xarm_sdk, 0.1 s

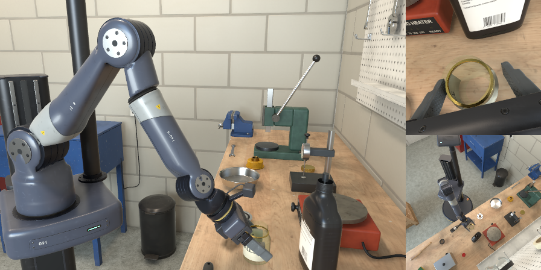R 458 404 42, 33 62 -71, 88 -47 0, 86. Camera 926 -81 494, -80 54 -27, 56 83 0
arm.set_servo_cartesian([458.1, 403.9, 41.7, -179.7, -44.8, 61.5])
arm.set_gripper_position(661)

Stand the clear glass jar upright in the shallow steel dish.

arm.set_servo_cartesian([457.7, 404.2, 42.2, -179.7, -44.9, 61.5])
